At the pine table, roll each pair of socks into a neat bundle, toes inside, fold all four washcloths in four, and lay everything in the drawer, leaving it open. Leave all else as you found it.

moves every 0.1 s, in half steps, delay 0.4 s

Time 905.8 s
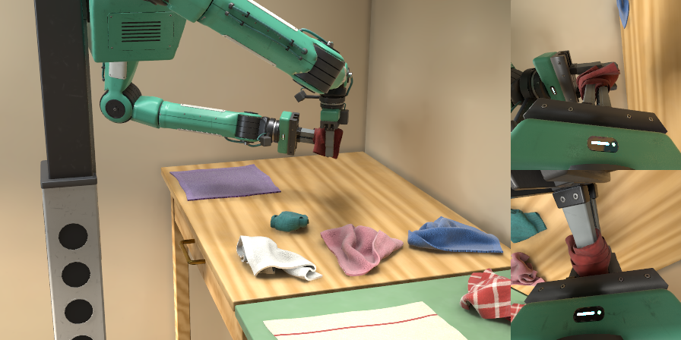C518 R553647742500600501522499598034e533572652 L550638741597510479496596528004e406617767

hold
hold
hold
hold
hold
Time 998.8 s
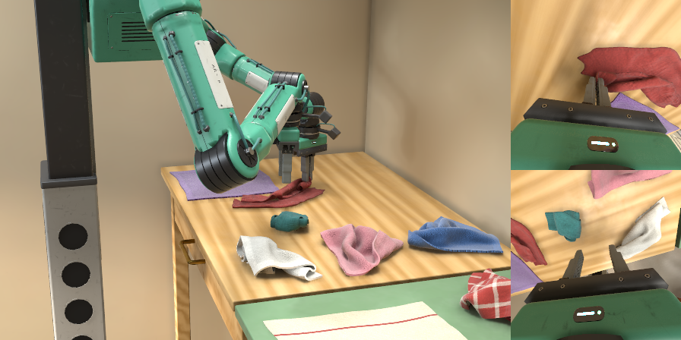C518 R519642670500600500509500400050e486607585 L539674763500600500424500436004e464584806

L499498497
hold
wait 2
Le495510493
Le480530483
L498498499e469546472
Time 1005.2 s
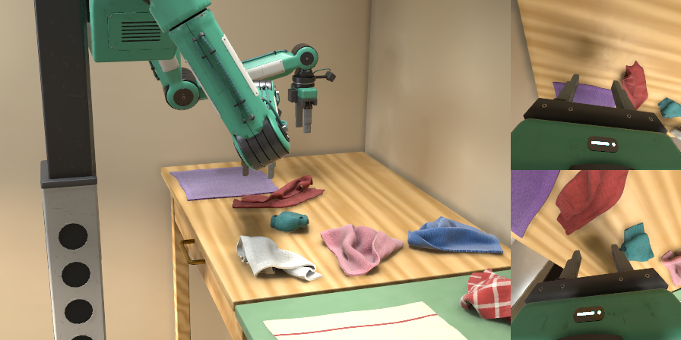C518 R503656718500600500596500472059e503606625 L537644794500600500526500404064e447610780

R484530552503472499500e504488556
R489518533503482499500e504490536
hold
hold
R498498495500500500500
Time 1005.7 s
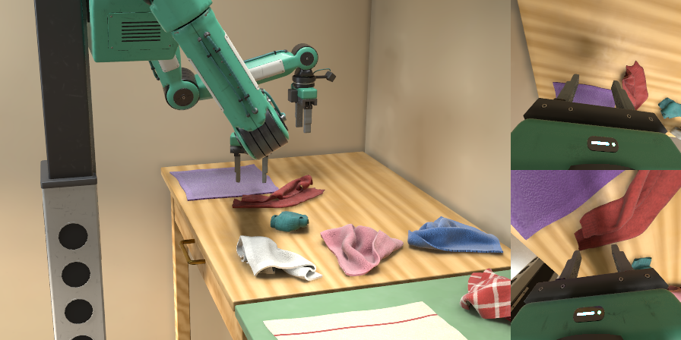C518 R498665734500600500600500499059e503605641 L537644794500600500526500404064e447610780

hold
hold
R494512515500504500491
R493526530500506500481
R493530530500506500500
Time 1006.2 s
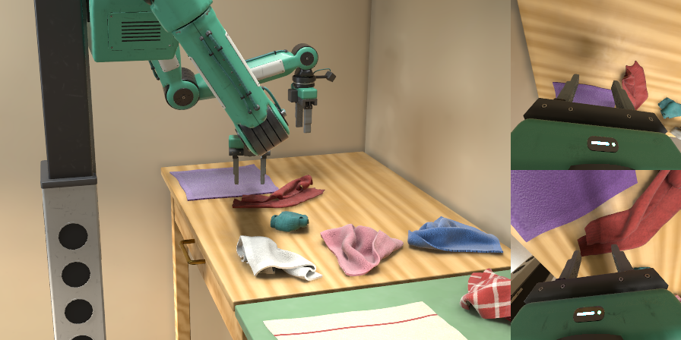C518 R498666735500600500600500503059e504604642 L537644794500600500526500403064e447610779

R494526524500506500500
R496524512
R499522502503502499500
R499520497
R499518497500502500497
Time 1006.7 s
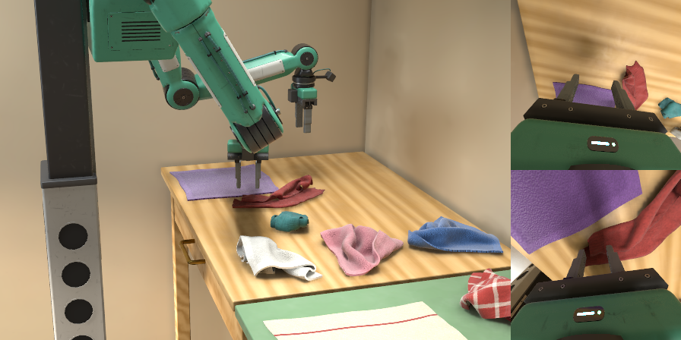C518 R496672741500600499600500498040e500604649 L537644794500600500526500403064e447610780

R498516499
R498514499
R499508497
R499502497
hold
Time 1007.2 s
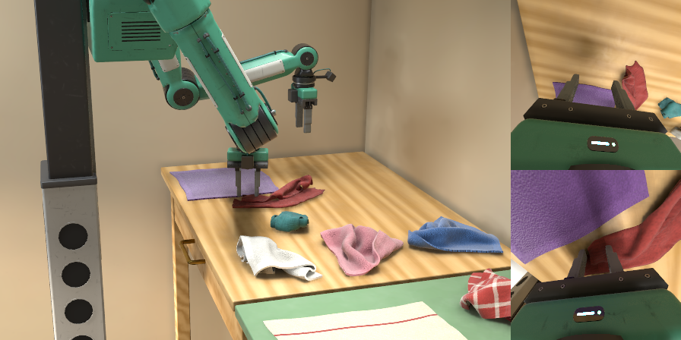C518 R496677742500600500600500496037e498605650 L537644794500600500526500403064e447610779

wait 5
R500498496
hold
hold
hold
hold
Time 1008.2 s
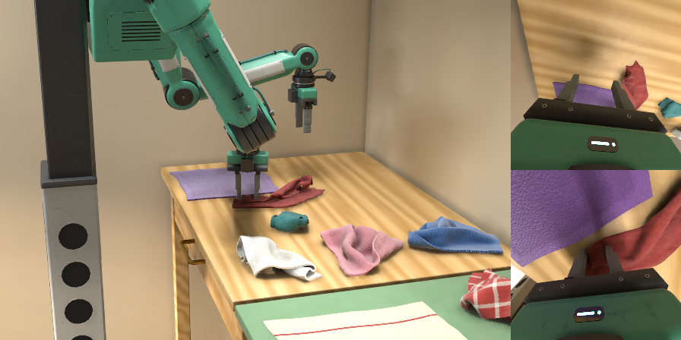C518 R496679742500600500600500496037e497605650 L537644794500600500526500403064e447610779

R498500499
R498502499
R497504496
R497502496500500500495
R499502497
hold
R499502497
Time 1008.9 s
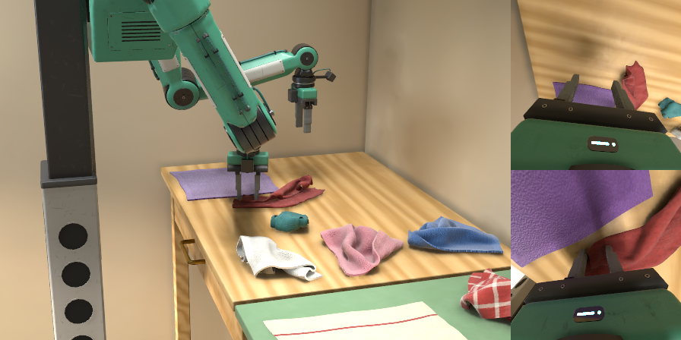C518 R496680742500600500600500496037e497605650 L537644794500600500526500403064e447610779

R499502497500500500495
hold
hold
hold
hold
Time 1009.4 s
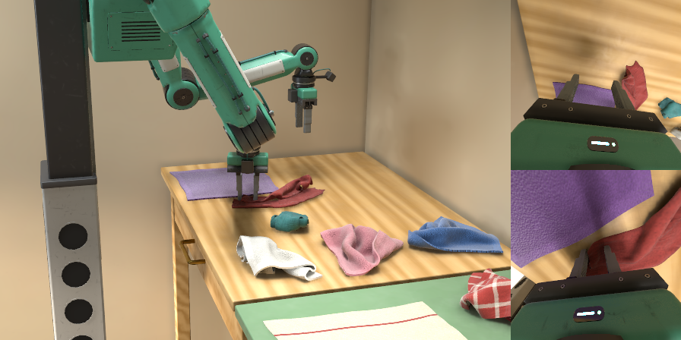C518 R496680742500600499600500496027e497605651 L537644794500600500526500403064e447610779

hold
hold
hold
hold
R498504499
R498502499
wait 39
R497502496502500501495
hold
R499502497502500501497
hold
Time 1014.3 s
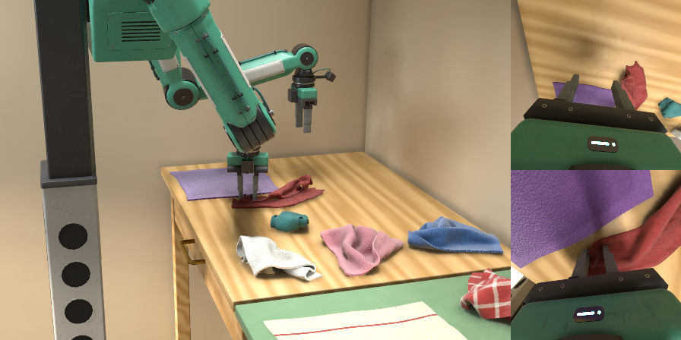C518 R496680742500600499600500496027e497605651 L537644794500600500526500403064e447610779

hold
hold
R496502498500500500495
hold
hold
hold
